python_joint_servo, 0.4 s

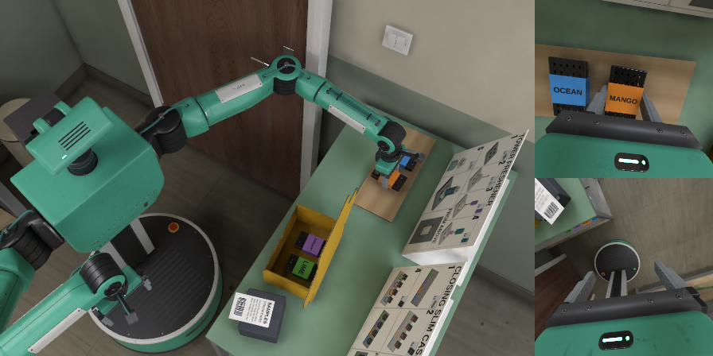R joints 120 44 -85 124 -58 99 -97, 396 -153 286, 0 0 -100, 0 -100 0, 110. L joints 92 75 -99 69 93 -73 2, 595 697 33, 18 2 -98, 14 -99 1, 56. Torso joints 578. Base. Camera 932 -167 1567, -36 34 -87, 73 69 -3
right.servo_j([2.092, 0.772, -1.486, 2.159, -1.006, 1.722, -1.693])
right.gripper.move(0.110)
left.servo_j([1.610, 1.317, -1.727, 1.212, 1.623, -1.278, 0.028])
left.gripper.move(0.056)
torso.move(0.578)
base.move(0.000, 0.000, 0.000)

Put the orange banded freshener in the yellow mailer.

left.servo_j([1.699, 1.433, -1.662, 1.512, 1.547, -1.427, 0.244])
left.gripper.move(0.048)
